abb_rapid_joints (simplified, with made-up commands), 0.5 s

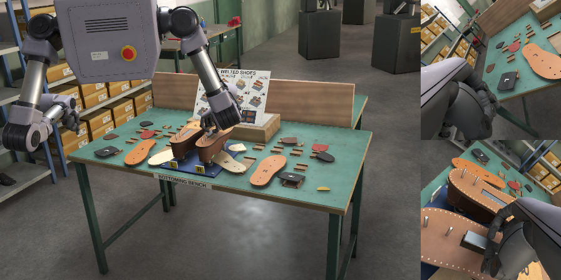R joints -10 21 108 45 -74 -46, 381 -293 135, -4 -4 -100, 63 77 -6, 5, tips 15 31 108, 22 58 110, 5 45 65, -12 41 58, -27 39 53. L joints -38 14 135 10 -50 0, 307 290 220, 16 1 -99, -97 18 -16, 0, tips 21 -44 80, 20 -45 124, 5 -43 75, -11 -40 66, -27 -38 60. Torso joints 662. Base. Camera -1314 -259 837, 92 -2 -40, -5 -100 -7
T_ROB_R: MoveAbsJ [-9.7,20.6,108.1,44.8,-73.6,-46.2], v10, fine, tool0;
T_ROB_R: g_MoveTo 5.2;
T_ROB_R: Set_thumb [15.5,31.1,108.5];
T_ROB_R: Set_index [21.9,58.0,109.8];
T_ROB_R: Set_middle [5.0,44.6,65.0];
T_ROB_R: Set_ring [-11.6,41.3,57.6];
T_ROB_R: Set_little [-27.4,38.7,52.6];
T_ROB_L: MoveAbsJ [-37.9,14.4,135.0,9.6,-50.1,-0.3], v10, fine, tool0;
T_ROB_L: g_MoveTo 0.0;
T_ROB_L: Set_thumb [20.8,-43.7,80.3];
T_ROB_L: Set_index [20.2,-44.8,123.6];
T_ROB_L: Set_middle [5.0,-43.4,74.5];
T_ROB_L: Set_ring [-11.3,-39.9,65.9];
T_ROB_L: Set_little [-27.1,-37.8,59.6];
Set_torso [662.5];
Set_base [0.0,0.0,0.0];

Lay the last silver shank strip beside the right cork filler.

T_ROB_R: MoveAbsJ [-11.4,24.8,104.3,56.3,-65.0,-51.1], v100, fine, tool0;
T_ROB_R: g_MoveTo 0.0;
T_ROB_R: Set_thumb [15.9,35.5,106.7];
T_ROB_R: Set_index [21.9,53.6,107.4];
T_ROB_R: Set_middle [5.0,44.1,65.4];
T_ROB_R: Set_ring [-11.4,40.8,58.3];
T_ROB_R: Set_little [-27.2,38.3,53.1];
T_ROB_L: Set_thumb [20.7,-44.0,80.7];
T_ROB_L: Set_index [20.3,-46.9,123.9];
T_ROB_L: Set_middle [5.0,-43.8,74.6];
T_ROB_L: Set_ring [-11.2,-39.9,65.8];
T_ROB_L: Set_little [-27.0,-37.8,59.5];
Set_base [0.0,-0.1,0.0];
